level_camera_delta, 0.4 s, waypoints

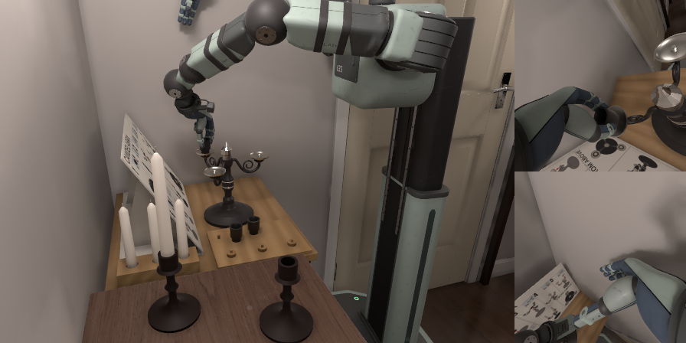R -195 -25 1071, -25 89 -39, -36 28 89, 81, tips 13 -10 103, 18 89 104, 3 90 105, -11 90 102. L -151 313 990, 0 100 -1, -32 0 -95, 26, tips 13 -20 104, 20 -59 105, 5 -59 105, -8 -35 48. Base. Camera 515, 0 38 93, 100 1 0

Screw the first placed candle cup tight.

R499500501500500500500 L499501501501478500502t500501500i500499500m500499500r500501501 B500500500
